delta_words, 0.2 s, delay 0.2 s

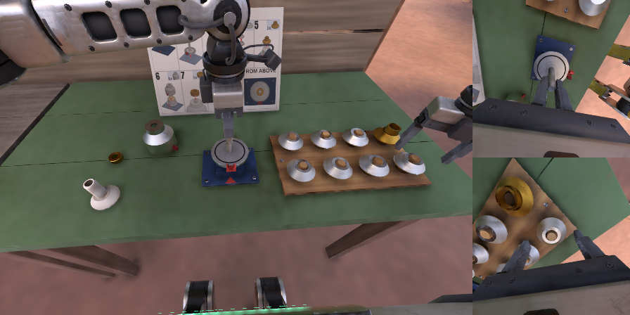R 446 338 287, 0 100 0, 89 0 -46, 86. L -18 279 301, 0 100 0, 11 0 -99, 15. Base. Head -3 52. Camera 423, 0 78 62, 100 0 0

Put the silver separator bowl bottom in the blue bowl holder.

R right 0 L left 1 down 10 tipaway 0 close 15 B500500500 E500500
